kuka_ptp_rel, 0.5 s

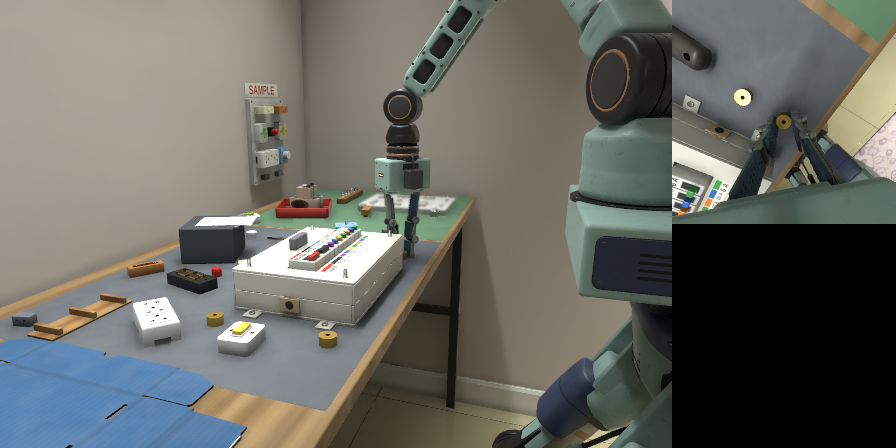R joints 63 43 35 115 -43 35 -134, 391 -244 804, 0 1 -100, -71 -70 0, 24. Torso joints 339. Base. Camera 157 722 1093, 35 -91 -23, -93 -36 -2

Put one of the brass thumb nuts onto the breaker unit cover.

PTP_REL {A1 4.51, A2 -5.52, A3 6.69, A4 0.64, A5 4.34, A6 5.73, A7 -7.38}
GRIP(12.2)
